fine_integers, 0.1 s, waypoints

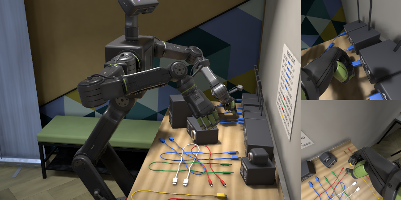R 417 -393 290, 29 46 -84, 60 -77 -22, 19, tips 15 30 125, 21 64 125, 4 64 125, -12 65 122, -27 67 109. L 536 321 29, 41 0 -91, -4 -100 -1, 0, tips 17 -36 106, 19 -53 108, 7 -44 67, -9 -40 59, -21 -40 53. Base. Camera 439 -1563 794, -19 92 -35, 98 21 0
41668,-39342,28987,-25868,-7959,-6027,1938,1527,2993,12450,2076,6431,12526,425,6432,12483,-1218,6451,12178,-2748,6705,10929,53615,32137,2939,-30644,632,-6613,0,1688,-3620,10596,1900,-5274,10762,675,-4384,6656,-945,-4019,5873,-2121,-4010,5328,0,0,0

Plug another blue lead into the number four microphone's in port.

41734,-39297,29037,-25865,-7958,-6026,1980,1538,2961,12458,2074,6450,12531,427,6450,12490,-1221,6508,12181,-2758,6697,10932,54028,32007,2940,-30646,627,-6631,0,1927,-4927,9943,2148,-4080,10017,674,-4383,6414,-947,-4109,5697,-2113,-4094,5183,49,5,-8
